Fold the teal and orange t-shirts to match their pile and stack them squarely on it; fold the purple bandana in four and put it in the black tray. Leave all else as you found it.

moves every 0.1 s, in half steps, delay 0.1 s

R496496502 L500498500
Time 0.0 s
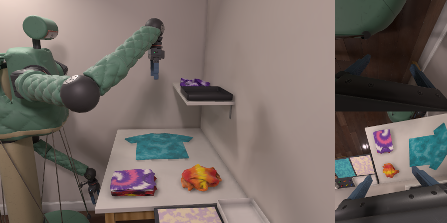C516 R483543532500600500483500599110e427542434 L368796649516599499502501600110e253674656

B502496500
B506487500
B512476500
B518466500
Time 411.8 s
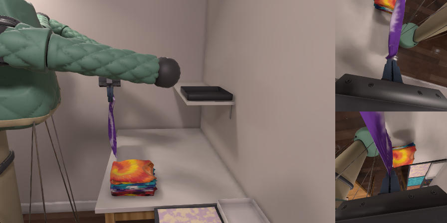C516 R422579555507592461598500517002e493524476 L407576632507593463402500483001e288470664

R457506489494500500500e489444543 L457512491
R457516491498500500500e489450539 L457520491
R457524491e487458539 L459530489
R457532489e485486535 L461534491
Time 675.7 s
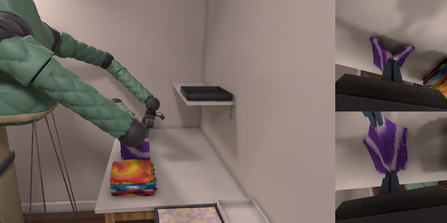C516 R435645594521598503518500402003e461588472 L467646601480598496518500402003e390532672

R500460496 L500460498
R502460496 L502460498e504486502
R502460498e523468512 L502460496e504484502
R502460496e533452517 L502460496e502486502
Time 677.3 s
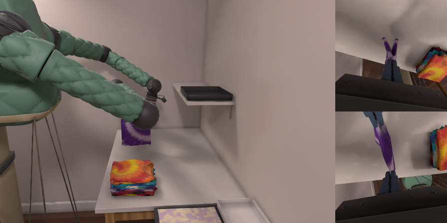C516 R437619593520598503518499402003e473572475 L469619600480598496518500402003e387522675

hold
hold
hold
hold
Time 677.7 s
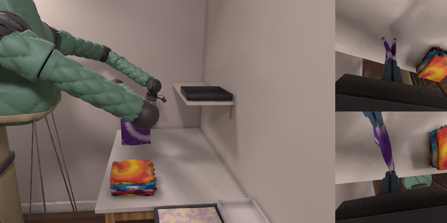C516 R437619593520598503519499402003e473572475 L469619600480598496518500402003e387522675

hold
hold
hold
hold
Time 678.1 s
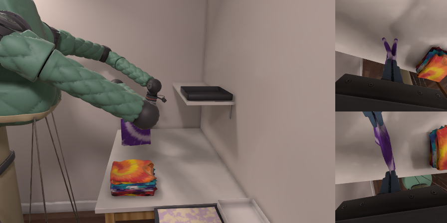C516 R437619593520598503519499402003e473572475 L469619600480598496518500402003e387522675

hold
hold
hold
hold
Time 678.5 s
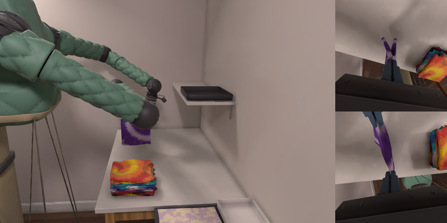C516 R437619593520598503519499402003e473572475 L469619600480598496518500402003e387522675

hold
hold
hold
hold
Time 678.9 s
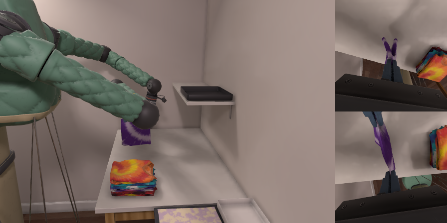C516 R437619593520598503519499402003e473572475 L469619600480598496518500402003e387522675

hold
hold
R500492496500498500500 L500490498500498500500
R502486494500496498500 L500484498500494500500
R501478492500494498500 L500478498500492498500
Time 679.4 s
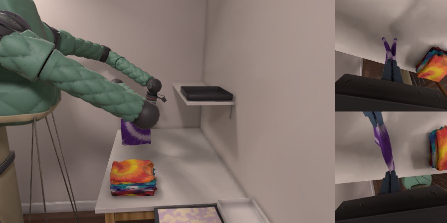C516 R438618593521598503520499402003e474571475 L469618600480598496520500402003e386521675

R503472490498492500500 L500472498500492498500
R507464485498488500500 L502464500498490498500
R509460485498486498500 L504458502498488498500
R509458485498488498500 L504454500498486498500
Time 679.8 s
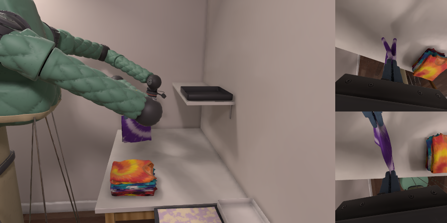C516 R439611591521598504528497404003e477566473 L469611600481598493528498404003e383519676

R509456485498488498500 L504456500498486498500
R509458485498486498500e528448502 L502458500496486498500
R509458485496486498500e536428503 L502456500496486498500e494484504
R511458485496486498500e528440502 L504456500498486500500
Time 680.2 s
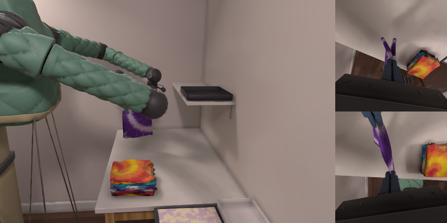C516 R442603588522597504537495407003e484555472 L470602601484598489538496408003e380516678

R511460485498488498500e518462497 L506458500498486498500
R511462485498488498500 L504460498498486498500
R509460485496486498500 L502458500498486498500
R509460487496486498500 L502458500498486498500
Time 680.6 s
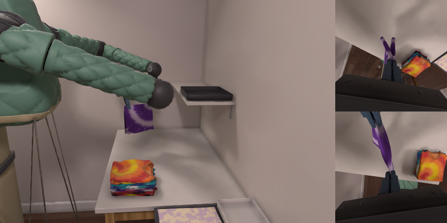C516 R444595585523597504546492412003e488548471 L472594601486598486547494412003e377513679

R511460487498488498500 L504460498498488498500
R513460487498486498500 L504460498498488498500
R513462485498486498500 L504460498496486500500
R513462485498488498500 L504460500496486498500
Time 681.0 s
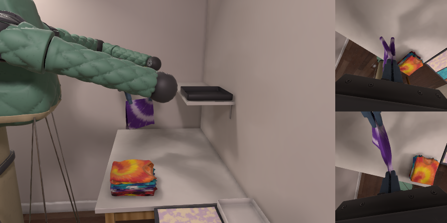C516 R447587583524597505555490417003e491541468 L473586602489598482556491417003e375511679

R513462487498488498500 L506460500498486498500
R511462489496486498500 L504462498498486498500
R511464487496486498500 L504462498498486498500
R513464487498486498500e515450491 L504462498498486498500
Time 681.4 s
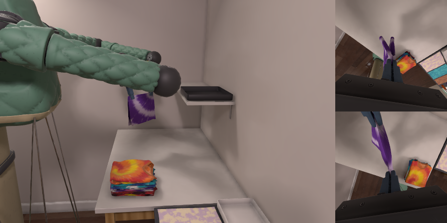C516 R450579581525597505563488423003e493535466 L475578602492598479564489424003e372509680

R515464487498486498500e519428490 L506464498498486498500
R513464487498488500500e515438491 L506464498498486498500
R513464489498488500500e509464491 L504464498496488498500
R513462489498486498500 L504462498496488498500
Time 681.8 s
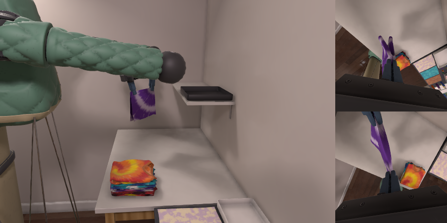C516 R454572579525597506570486430003e497522463 L476571602496597476571486431003e371507680

R513466489496486498500 L504464498498486498500
R515466489496488498500 L506466498498486498500
R513466489498488498500 L506466498498486498500
R513466489498486498500 L506466498498486498500e504492500
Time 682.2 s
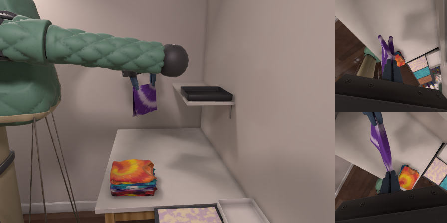C516 R458565577526596506576484437003e498516460 L478564602500597474578484439003e369506681

R513466489498486498500 L504466498498486498500e502492500
R515466489498486498500 L504466498498486498500e504490500
R515468489498486498500 L506466498498488496500e502494500
R515466489498486496500 L506464498500488494500
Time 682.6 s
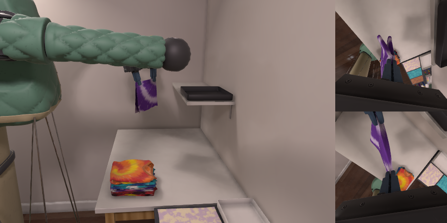C516 R461559575526596507582482446003e500511457 L479557602504596473583482448003e368503681

R515464491498486494500 L506464498500486494500
R515464491498488496500 L506462496498486496500
R517462491500488496500 L506462496498486496500
R517462489500486494500 L506464498500488494500
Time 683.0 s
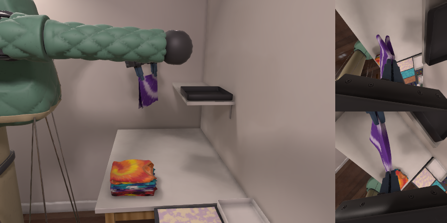C516 R465551574529595509586478454003e501505454 L481550602510596472588478457003e366502681

R519462488498486494500 L506462496500488494500
R517464489498486496500 L506462496500486496500
R517462491500486496500 L506464496500486496500
R519462490500488496500 L506464496500488494500
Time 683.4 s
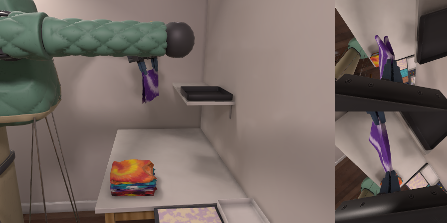C516 R470544572531594511590475464003e501499450 L483542602516595473591475466003e366501681

R521462490498488494500 L504462496498486494500
R521462490498486494500 L504464496498486496500
R519462490500486494500 L506466496500488496500
R519464490500486496500 L508466495500488494500
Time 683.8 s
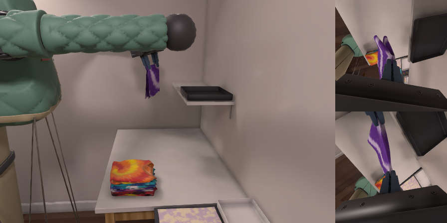C516 R475536571534593513592471473003e502493446 L484535602522594474592471475003e365500681

R519468492500486496500 L506468494500488494500
R512480493 L502480496500492498500
R502490496500498498500
R498496498 L498496498
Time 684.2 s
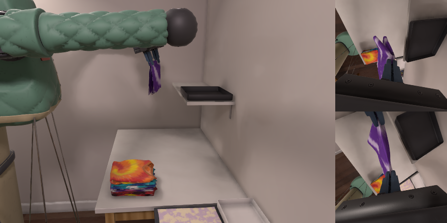C516 R478532570535593515593469479003e502491444 L485531601526593475593469481003e365499681

hold
hold
hold
R508484493500494498500 L502486494500494496500
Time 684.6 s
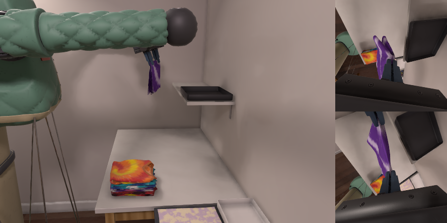C516 R478532570535593515593469479003e502491444 L485531602526593475593469481003e365499681

R517474493498488496500 L506474494498488494500
R521470492498488496500 L506470494498486496500
R523470492500486494500 L508472495500486496500e512490497
R524472494500486494500 L510476497500486494500
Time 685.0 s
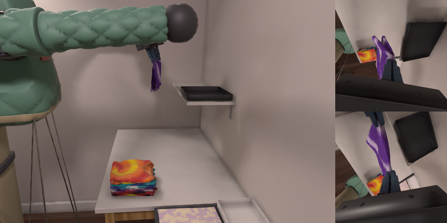C516 R483527569536592517593465488003e502487440 L487527601531592477594466490003e365497681

R524476494500486496500 L508476497498486494500
R524478496500486496500 L508480497498488496500
R524482496500486494500 L508484495500488496500
R524484496498488494500 L508486495500486494500
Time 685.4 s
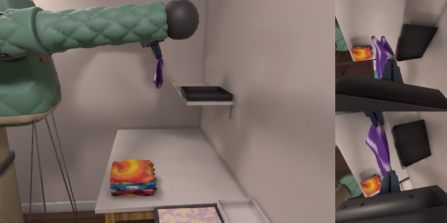C516 R489523569537590520593462498003e502485437 L489523601536591479593463500003e366496681

R524486496498488494500 L510488497500488494500
R524490498500488496500 L510490497500490496500
R526492498500488496500 L510494495500492496500
R526494498500492496500 L512496495
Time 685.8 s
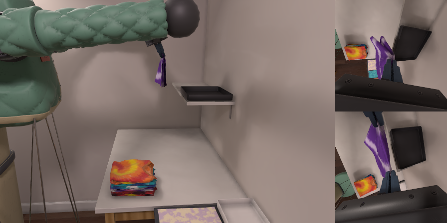C516 R495521569538590523591459507003e502485434 L492522601541589481591460507003e367496681

R526496498 L514496497500498496500
R528498498500500496500 L516496499
R528496500 L516496501
R528496500502500498500 L518496499500500498500
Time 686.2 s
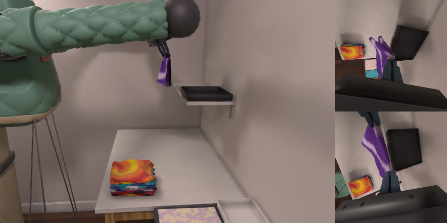C516 R501521570540589523590457508003e502484434 L496522602543589482590458508003e369497681

R528496498502500498500 L520496496
R530496498 L522496496502500496500
R532496498500500496500 L526496498
R532496500 L526496500
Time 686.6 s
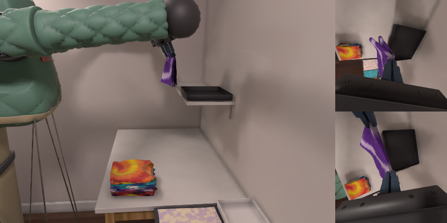C516 R508521570541588523589456508003e502485433 L501522602544588482590456508003e373497680

R532496500500500496500 L528496502500500498500
R532496500 L530496502500500496500
R534496501 L530496502
R534496499502500498500 L532496502
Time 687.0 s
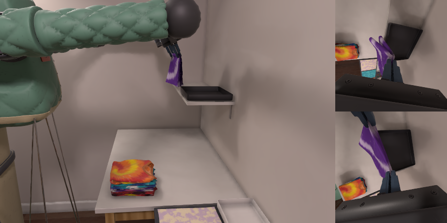C516 R516521571543587523589455508003e502485433 L508522603546587482589455508003e378497679

R534496499502500496500 L534496501502500498500
R536496499 L536496499502500496500e533496491
R536496499500500496500 L536496501e533500491
R536496499 L536494503e539504489
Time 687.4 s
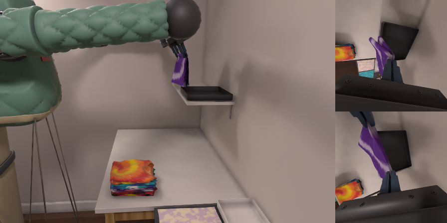C516 R524521572544586524588453508003e502485433 L517522604547586482588453507003e384496677

R538498501 L538496503500498496500e541506487
R538496501500500496500 L540496503e539502487
R540498501 L542498503502500498500
R540496501 L544496505502500498500
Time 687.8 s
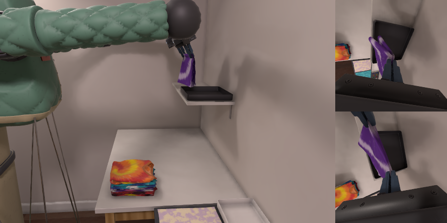C516 R534521573546586523587451508003e502486434 L526522605548586482587452508003e390496675

R540496501502500498500 L544496503502500496500
R540496501502500496500 L546496502
R538496503500500496500 L546496502
R540498503500500496500 L546496504500500496500
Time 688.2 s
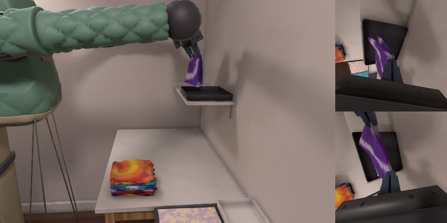C516 R543521574547585524586450508003e502486435 L537522606550585482587451507003e398497672

R540498503 L546498504
R542498503500500496500 L548498504e548504478
R544496503 L550496504502498496500e550500476
R544498503 L552496502
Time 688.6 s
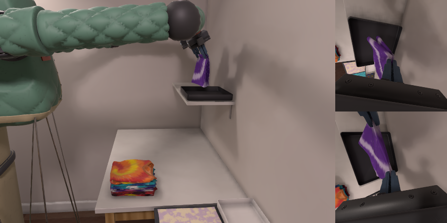C516 R553521576549584523585448508003e502486438 L548522608552584482586449507003e405497669

R542500503502500498500 L548498504
R536496503502500496500 L542496503500500498500
R530496504 L536496501
R520496502 L526496500
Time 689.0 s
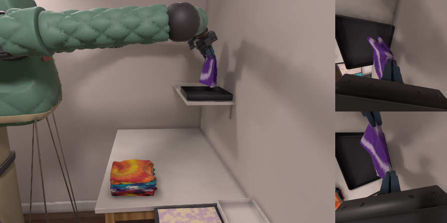C516 R562522577550583524584447508003e502487441 L559523609552583482585448508003e413497665

R512496499 L516494501502500498500
R506496498 L506494498
L500494496
hold
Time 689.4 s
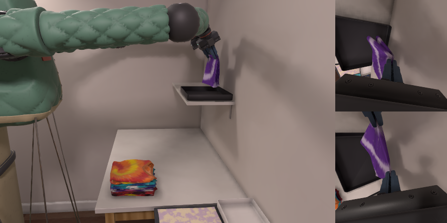C516 R564522578550583524584447507003e502487442 L561523610553583483585448507003e414497665

hold
R498496496
hold
hold
